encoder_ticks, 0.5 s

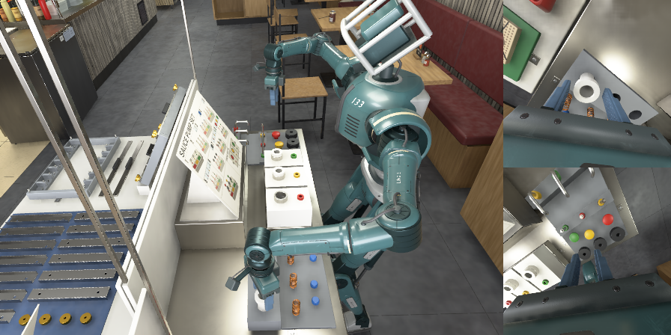R joints 117 74 -103 120 103 -98 67, 363 -319 262, 0 0 -100, -34 -94 0, 27. L joints 93 75 -107 85 -88 76 -146, 437 500 102, 0 1 -100, 42 -91 -1, 60. Torso joints 426. Base. Camera 418 992 913, 4 -79 -61, -100 0 -6
3385,2888,874,3418,3224,937,2805,27,3109,2905,828,3010,1045,2917,387,60,426,0,0,2048

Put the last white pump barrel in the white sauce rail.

3385,2888,874,3418,3224,937,2805,27,3111,2906,830,3012,1044,2921,388,33,426,0,0,2048
